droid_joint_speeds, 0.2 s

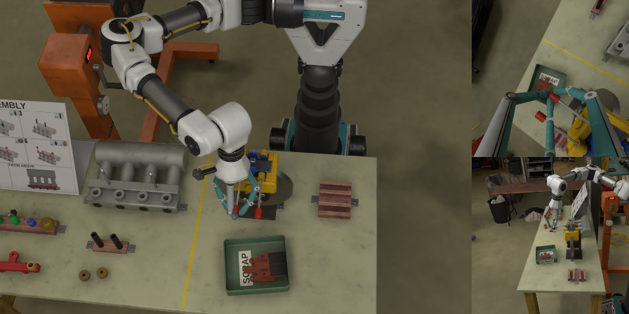R joints 118 45 -104 97 -85 81 49, 597 -159 1005, 26 1 -97, -97 -3 -26, 10, tips 0 -7 199, 13 7 199, -11 6 199. Torso joints 293. Camera 1211 54 2319, -50 -16 -85, -17 98 -8

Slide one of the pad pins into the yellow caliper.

[0.01, 0.01, 0.01, 0.04, 0.00, 0.01, 0.03, 1.00, 0.000, 0.014, -0.005, -0.012, -0.010, -0.008, 0.011, -0.007, -0.003, 0.000]
